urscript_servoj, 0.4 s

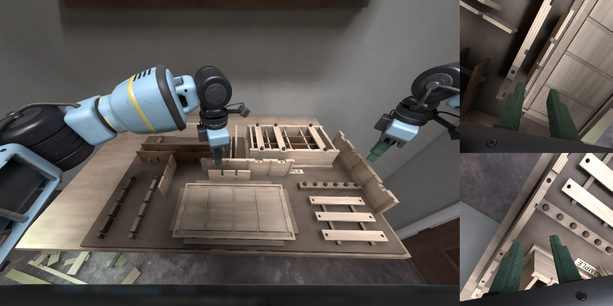R joints 125 66 -98 92 -84 94 -20, 495 -436 1041, 0 1 -100, -71 70 1, 34. L joints 111 17 -82 90 90 -99 -2, 493 39 1031, 0 1 -100, -97 -26 -1, 28. Torso joints 452. Base. Head 0 45. Camera 168 0 1369, 71 0 -71, 0 -100 0
servoj([2.1772, 1.1551, -1.7066, 1.6094, -1.4648, 1.6444, -0.3420]) # right
rq_move(176) # right
servoj([1.9446, 0.2935, -1.4260, 1.5722, 1.5682, -1.7253, -0.0340]) # left
rq_move(190) # left
set_torso([0.452])
set_base([0.000, 0.000, 0.0000])
set_head([0.0014, 0.7836])

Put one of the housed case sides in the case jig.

servoj([2.1384, 1.0992, -1.7276, 1.4607, -1.4785, 1.5921, 0.1877]) # right
servoj([1.9303, 0.0488, -1.4541, 1.2754, 1.5158, -1.6767, -0.3121]) # left
set_head([0.0041, 0.7825])
